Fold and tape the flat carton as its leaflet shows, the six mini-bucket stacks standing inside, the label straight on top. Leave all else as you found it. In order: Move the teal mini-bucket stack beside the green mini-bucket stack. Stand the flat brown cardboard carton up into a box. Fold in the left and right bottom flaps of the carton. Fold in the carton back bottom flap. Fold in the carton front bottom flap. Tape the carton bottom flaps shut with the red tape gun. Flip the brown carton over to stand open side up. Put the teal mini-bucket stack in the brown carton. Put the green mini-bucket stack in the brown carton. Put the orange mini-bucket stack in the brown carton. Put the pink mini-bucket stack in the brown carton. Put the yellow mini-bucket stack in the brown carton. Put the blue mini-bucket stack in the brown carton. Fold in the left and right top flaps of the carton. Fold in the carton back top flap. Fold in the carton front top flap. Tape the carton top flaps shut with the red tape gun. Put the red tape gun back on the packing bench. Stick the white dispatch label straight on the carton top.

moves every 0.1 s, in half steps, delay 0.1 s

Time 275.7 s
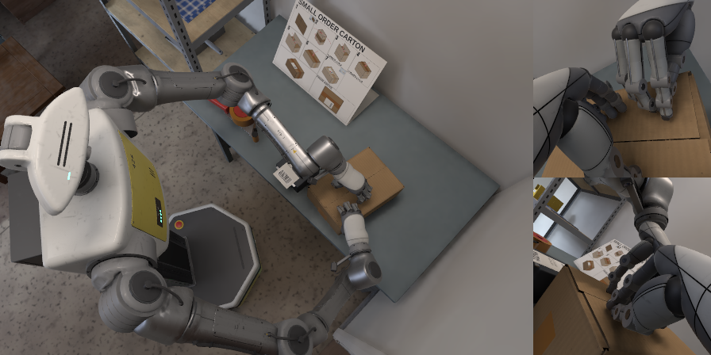C571 R542812321493576565491435575000t519551632i528557637m507553635r489551631e493747225 L546811336502600498413503550072t512493632i525405636m507405635r489404631e456748405

Rt499499501
Rt499499501 Lt499505500
Rt499499501
R496516501t499499500 L494516507497498499500t499505500
Rt499499500 Lt499504500
R500496500500500500500t499499500m500498499 L495516504
R505486492498500501500t499495501i497495498m500501500r500504500 L495518504
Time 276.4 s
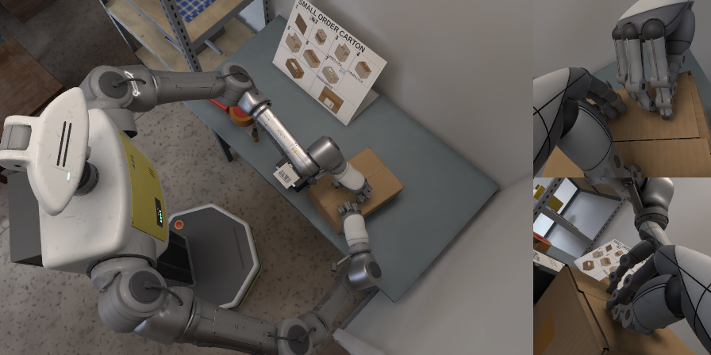C571 R541812321493576565491435575000t519551632i528557637m507553635r489551631e493748226 L546811336501600498413502550071t512492633i525405636m507404635r489404631e457748405

R502480482496502501500t499495502i498498499m500504500r500505500 Lt499503501
R472476466491508499500t498491502i498505499m500508501r500508500 L491516505t500502501m500499501
R440480455487516499500t498487502i498506499m500511501r500508500 L491514505t500501501
R417488451485520499500t497484502i500511500m500515502r500513500
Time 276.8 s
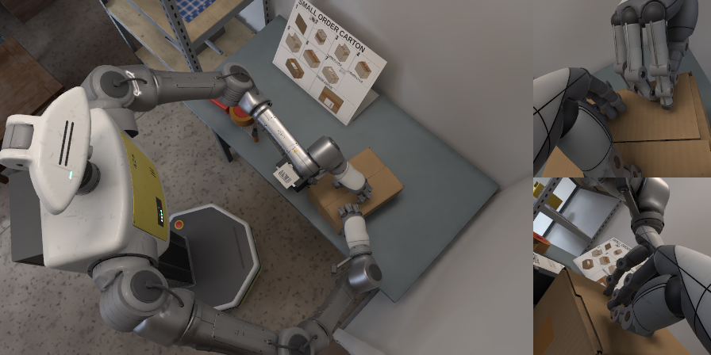C571 R540809318494578562493438578000t518548632i526558636m506554634r489556631e492744217 L547811336501600498413502549071t512493633i525405636m507405635r489404631e456748405

R406500457485522501500t498487500i500513500m500513500r500509499 L493516505
R408518471485522501500t498488500i500513500m500513500r500512500 Lm500499501
R414536488485524501500t498489500i499512500m500512500r500513500
R419556506486526503500t498489500i500511500m500512500r500515501
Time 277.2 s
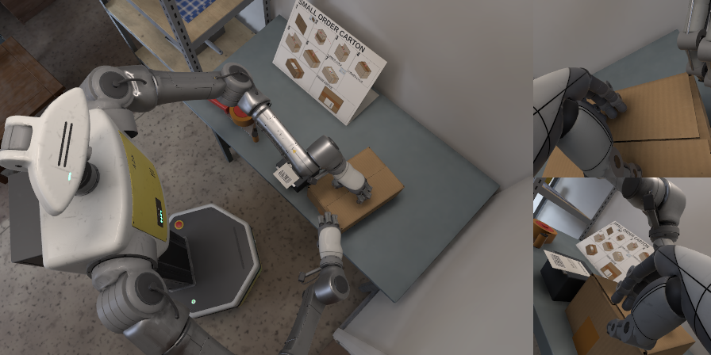C571 R522809308504585552506448585025t515530634i525571635m507571635r489569631e479743196 L546811336502600498413503549071t512492633i525405636m507405635r489404631e456748406

R427566515488524502500t498489500i500511500m500511500r500512500
R443558518490520502500t498490500i500509500m500509500r500510500 Lt499503501
R458542514492514501500
R479522508496508500500
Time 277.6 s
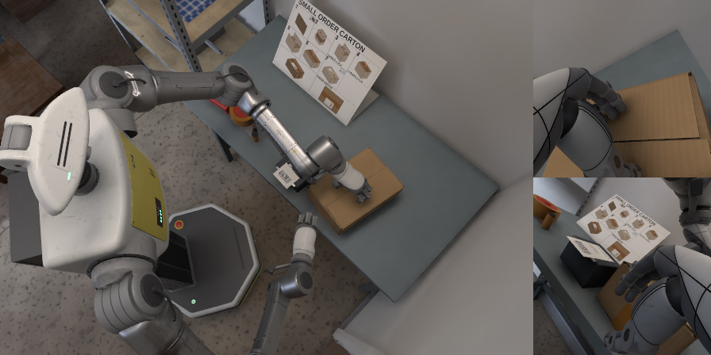C571 R507822309510590543522456587052t513517634i525585636m507585635r489585631e464754194 L546811336502600498413503549071t512492633i525405636m507405635r489404631e456748406

Rt500499500 Lt499504500
L493516505m500498500
Lt499505500
hold
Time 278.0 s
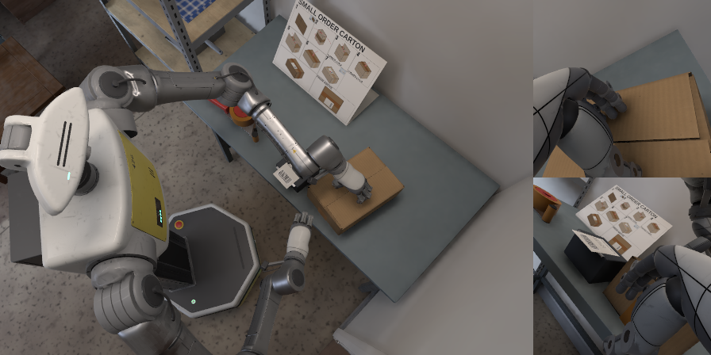C571 R505825310512591541526457587058t513514634i525587636m507588636r489588631e460758195 L546811336502600498413503549071t512492634i525405636m507405635r489404631e456748405

hold
R497500503 Lt499506500
hold
hold
Lt499507499
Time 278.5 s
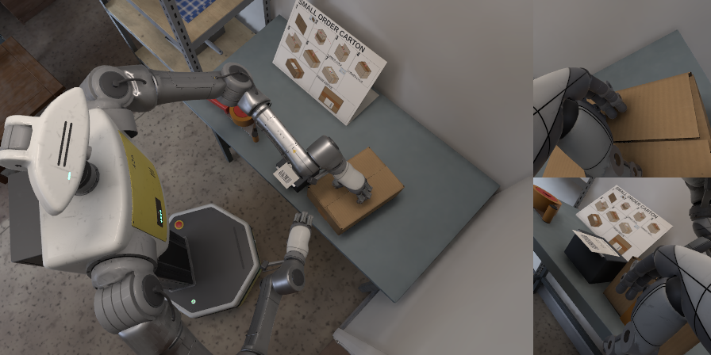C571 R505825310512590541525457587058t513514634i525587636m507588636r489588631e460758195 L546811336502600498413503549071t512492634i525405636m506405635r489404631e456748406

R500500500 L495516504m500497501
R502500499 Lt499508499 B499501500
R504498499 L497514503 B499502499
R504498499 L497514503 B498504499
R506500498500498500500 L500514500m500496501 B498505499
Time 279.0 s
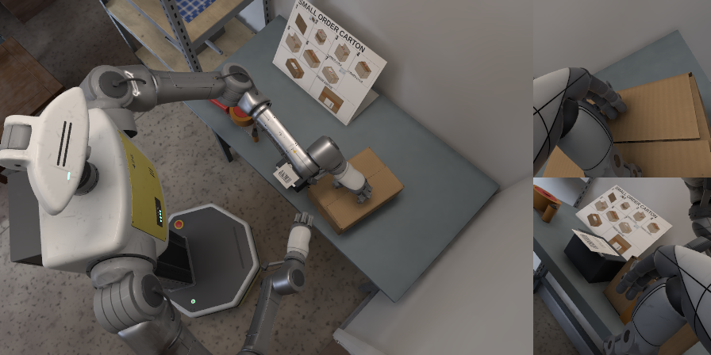C571 R505825310512590541526457587058t513514634i525587636m507588636r489588631e460757195 L547811336502600498413503550072t511493634i525405636m506405635r489404631e456748405

R507500495 L502514499 B497506498
R509498495 L503514501500498500500 B497506497
R510498492 L504514499 B496507497
R512500491 L507514497 B495509497
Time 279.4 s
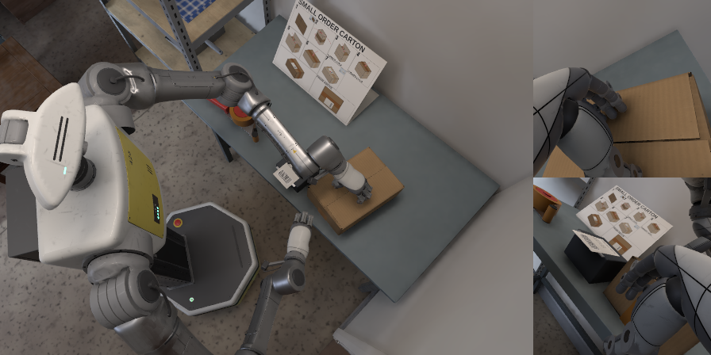C571 R505825310512590541525457587058t513514634i525587636m507588636r489588631e459756197 L547811336502600498413503550072t511493634i525405636m506405635r489404631e456748405

R513500491500498500500 L509514495498498501500t499506500m500496501 B495510497
R513498491 L507514495t499505500 B495510497
R517498489 L509514495497498499500 B494511497
R517500487500498500500 L512514493499498498500 B493512496
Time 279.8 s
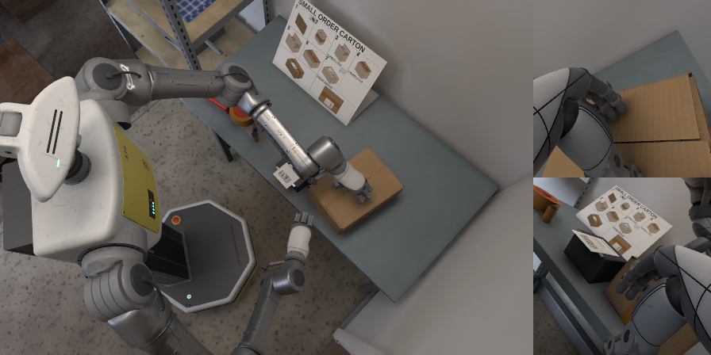C571 R505825310512590541525457587058t513514634i525587636m507588636r489588631e457755199 L547811336502600497413503550073t511494634i525405636m506405636r489404631e456747405

R517500487 L512514493m501496500 B493513496
R518498486500498500500 L512514493500498500500t499504499 B493513496
R520498486 L514514492498496501500 B493514495
R520500486500498500500 L514514492 B493514495
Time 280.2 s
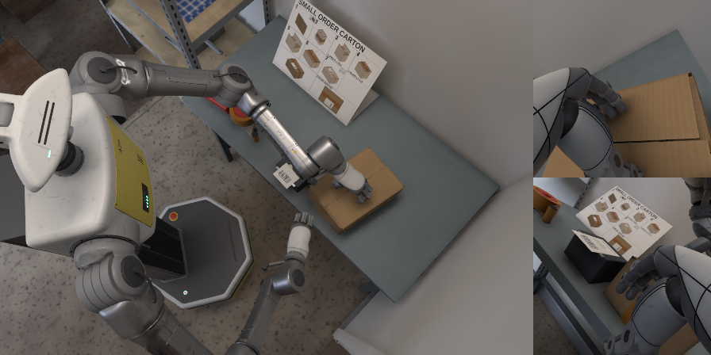C571 R505825310511590541525457587058t513514634i525587636m507588636r489588631e454752202 L547811336501600498413502549073t511494633i525405636m507404635r489404631e456747404

R522500485 L513514491499498498500 B492515495
R522498485500498500500 L515514490499498498500t500503501 B492515495
R520498484 L515514490t500502501 B492515495
R521500483500498500500 L515514490497498499500t500501501 B492515495
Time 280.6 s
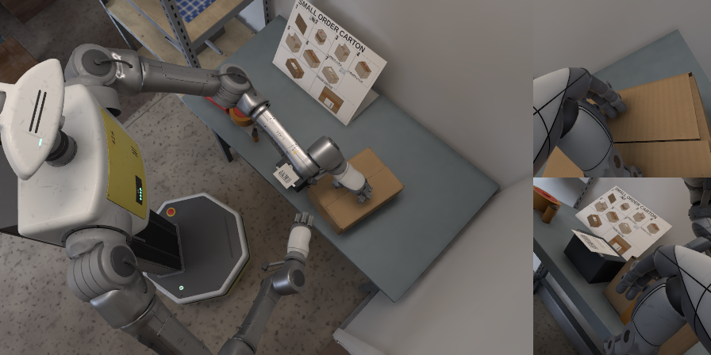C571 R505825310512590542525457587058t513514634i525587636m507588636r489588631e450750206 L547811336502600498413503549074t511494633i525405636m507404635r489404631e455746403

R524500484 L515514490t500501500 B492515495
R522498485498498501500 L515514490499498498500m500498501 B492515495
R520498484498498501500 L515514490499496498500 B492515495
R521498483 L515514490 B492515495
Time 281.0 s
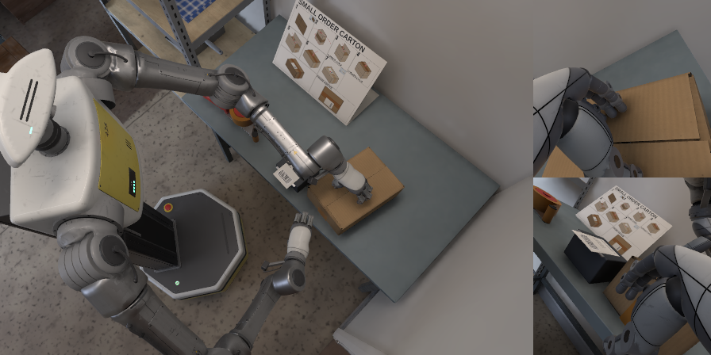C571 R505825310511590541526457587058t513514634i525587636m507588636r489588631e447748210 L547811336502600498413503550074t511494633i525405636m507403635r489404631e454744401

R520500486500498500500 L515514490 B492514495
R520500486 L513514491 B493514495
R520498486500498500500 L513514491498496501500m500498501 B493514496
R518500486 L513514491t500500501 B493513496
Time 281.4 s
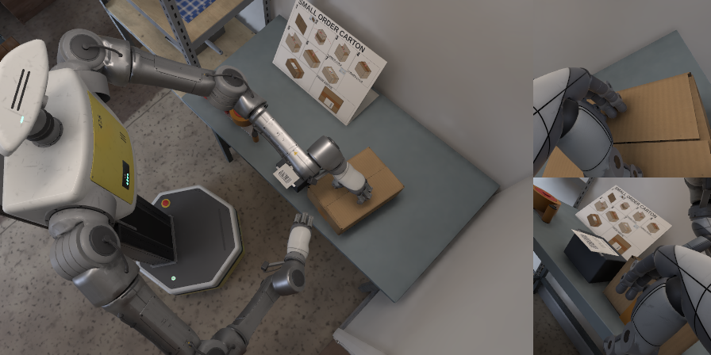C571 R505825310512590541526457587058t513514634i525587636m507588636r489588631e443746215 L547811336502600498413503550074t511494633i525405636m506404635r489404631e453742399

R517500489500498500500 L512514493m500499501 B494512496
R515498490 L510514494499498498500 B494511496
R517498489 L510514494m500499500 B494511496
R515500490500498500500 L509514495499498498500t500499500 B495510497
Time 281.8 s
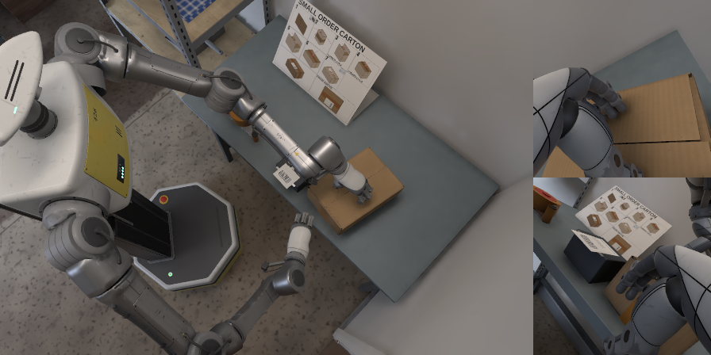C571 R505825310511590541526457587058t513514634i525587636m507588636r489588631e441744220 L547811336501600498413502550074t511495634i525405636m506404636r489404631e452739395

R513500491 L505514496 B495509497
R510500494 L506514498497498499500 B495508497
R508498493 L504514499 B496507498
R509498495 L501514497 B497506498
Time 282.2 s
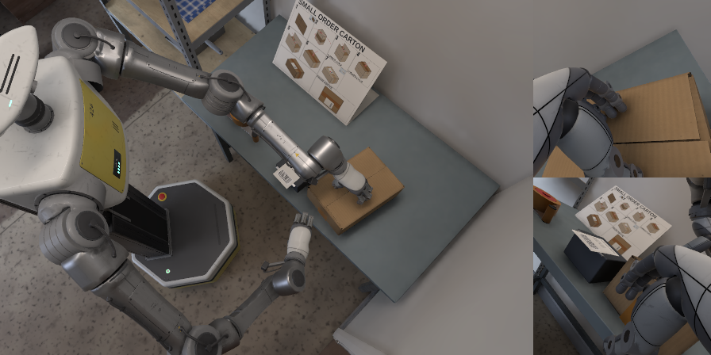C571 R505825310511590542526457586058t513514634i525587636m507588636r489588631e438744223 L547811336501600498413502550074t511494634i525405636m506404635r489404631e451737392

R509498495 L502514499499498498500 B498505498
R506500498499498498500 L500514500 B498504499
R503500497 L498514501m501499501 B498503499
L497514503497498499500t500498500
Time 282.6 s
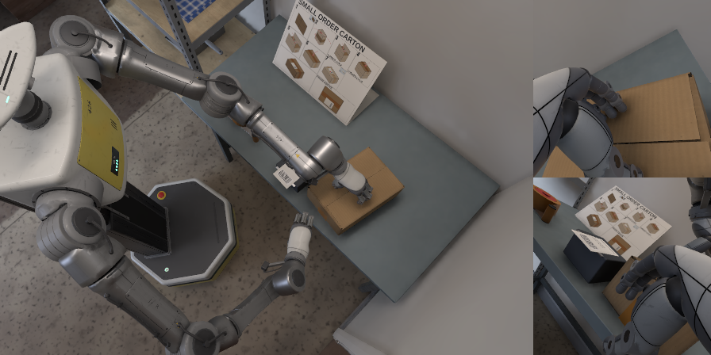C571 R505825310512590541525457587058t513514634i525587636m507588636r489588631e437743225 L547811336502600498413502550074t511495634i525405636m506404635r489404631e450736389

R500498500
hold
hold
L493512503
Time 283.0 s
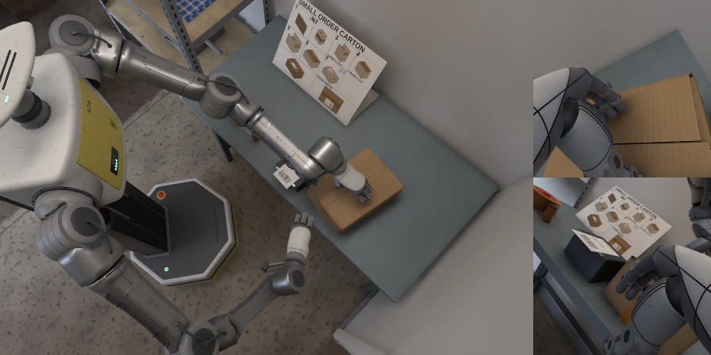C571 R505825309512590541525457587058t513514634i525587636m507588636r489588631e437743226 L547811335502600498413502549074t511495633i525405636m507405635r489404631e450735389

Lt501496501
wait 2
Lt501495500
hold
Lm500497500
hold
L493510503t501494501
Re504504499 Le498514505
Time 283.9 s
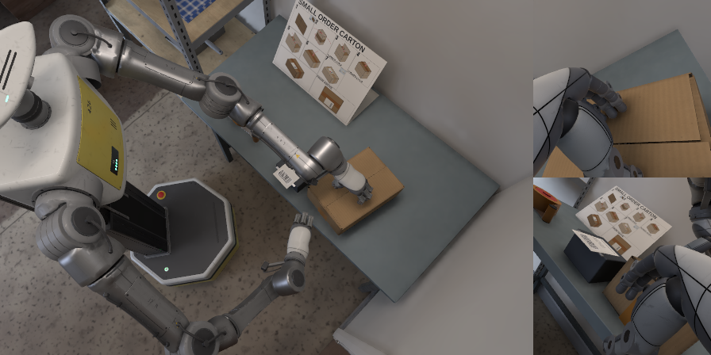C571 R505825309512590541525457587058t513514634i525587636m507588636r489588631e437743225 L547811336502600498413502549074t511495633i525405636m507404635r489404631e450735389

Re504506494 Le500522511
R498496501e505508492 Le501526513
Re505508490 Le501526515
Re505510490 Le502530516
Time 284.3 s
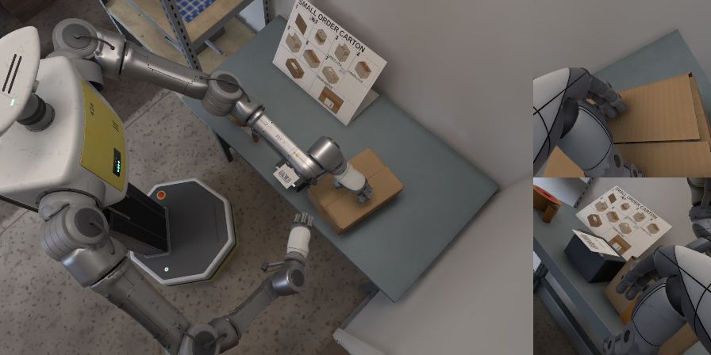C571 R505825309512590541525457587058t513514634i525587636m507588636r489588631e437744224 L547811336502600498413502550074t511494634i525405636m507404635r489404631e450738392

Re506512489 L494510502e503532518
R501498502e506512487 Lt501495501m500499501e503534518
Re506514487 Le505536518
Re506514487 Lt501495500e505536518
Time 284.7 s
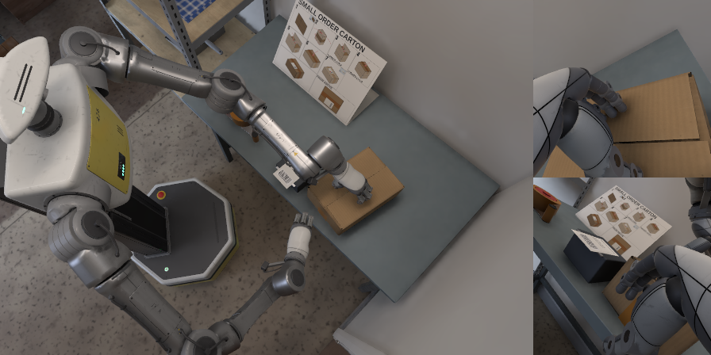C571 R505825310512590541525457587058t513514634i525587636m507588636r489588631e438746221 L547811336502600498413502550073t511494634i525405636m507403635r489404631e452744397

Re506514487 Le504536516
Re506514487 Le505536513
Re506514489 Lm500500501e504534511
Re506514489 Le504532509
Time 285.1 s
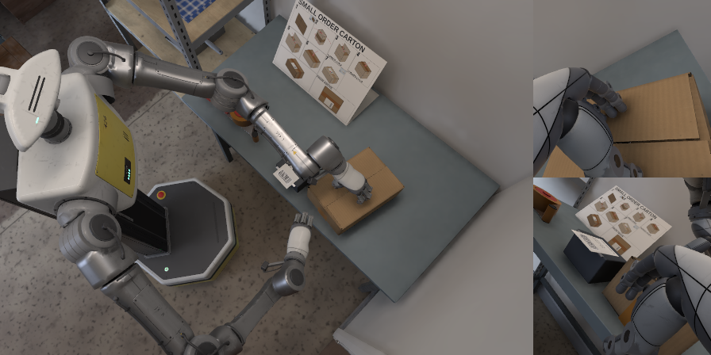C571 R505825310512590541525457587058t513514634i525587636m507588636r489588631e438749217 L547811336502600498413503550073t511493634i525405636m507403635r489404631e453750402

Re507514491 Le505532509
Re505514492 Lm500501500e505530507
R498500501e506512493 L496512501e504528505
Re507510495 Le503524503
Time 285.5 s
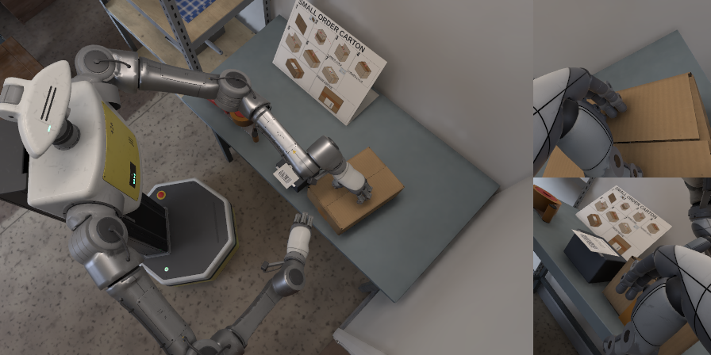C571 R505825310512590541525457587058t513514634i525587636m507588636r489588631e439752214 L547811336502600498413503550073t511493634i525405636m507403636r489404631e455756405

Re505510496 Le501522502
Re504508499 Le500520500
R501500502
Re504506500 Lm500502501e499514498
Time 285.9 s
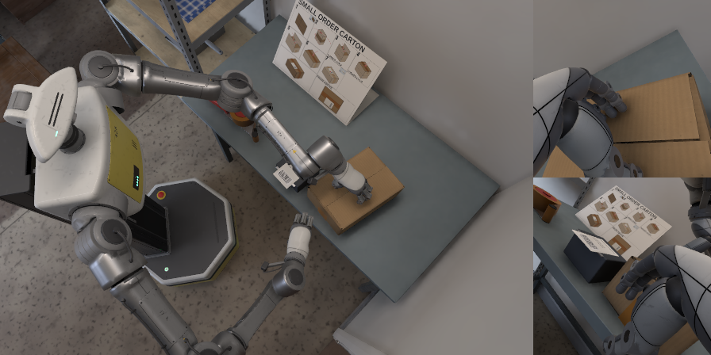C571 R505825309512590541525457587058t513514634i525587636m507588636r489588631e439753213 L547811336502600498413503550073t511494634i525405636m506403635r489404631e456759407

hold
L494514502
Lt501496501m500502500
hold
L496514501m500503500
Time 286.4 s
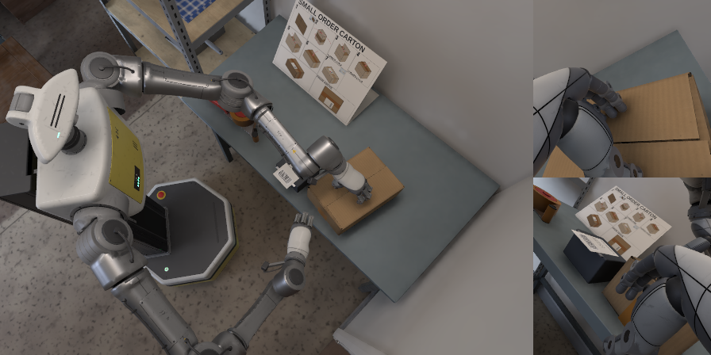C571 R505825310512590541525457587058t513514634i525587636m507588636r489588631e440753212 L546811336502600498413503550073t511493634i525405636m506403636r489404631e456760407

R498500501 Lm500503500
Le501494504
Le511468513
Lt501496500e517450515
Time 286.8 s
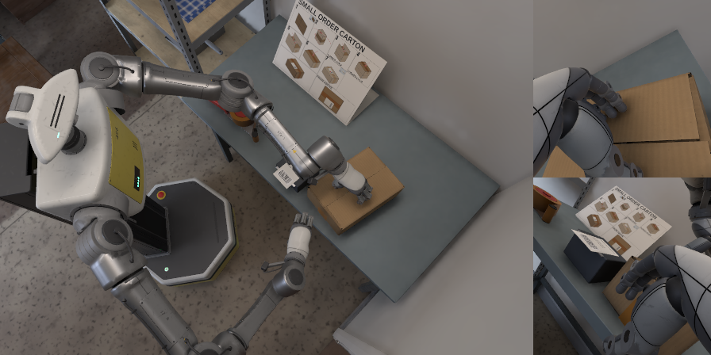C571 R505825309512590541525457587058t513514634i525587636m507588636r489588631e440754212 L547811336502600498413503550073t511494634i525405636m506404635r489404631e457758408

Le517444511
Le517442504
L494514502m500503500e516440496
Le513442489
